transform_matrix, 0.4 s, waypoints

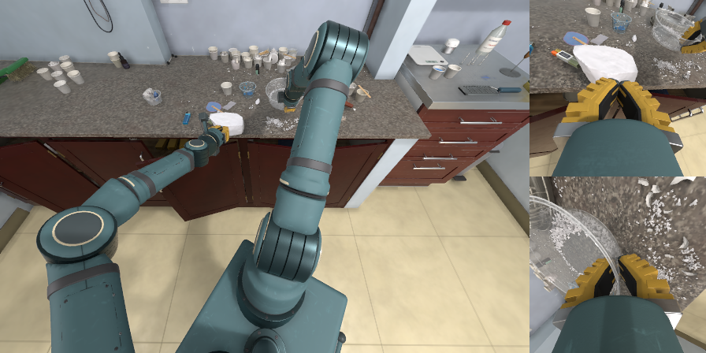R 321 -782 58, 29 -39 -88, -53 70 -48, 1. L 470 -494 78, 24 -90 -36, -96 -28 4, 0. Camera 44 -63 611, 27 -50 -82, -88 -48 0
right matrix: -0.795 -0.532 0.292 0.321 -0.606 0.695 -0.386 -0.782 0.003 -0.484 -0.875 0.058; gripper: 0.001
left matrix: 0.139 -0.960 0.245 0.470 -0.332 -0.278 -0.901 -0.494 0.933 0.044 -0.357 0.078; gripper: 0.000

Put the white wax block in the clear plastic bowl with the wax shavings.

right matrix: -0.795 -0.532 0.290 0.322 -0.606 0.697 -0.383 -0.774 0.002 -0.481 -0.877 0.059; gripper: 0.000
left matrix: 0.139 -0.960 0.245 0.469 -0.332 -0.278 -0.901 -0.494 0.933 0.044 -0.357 0.078
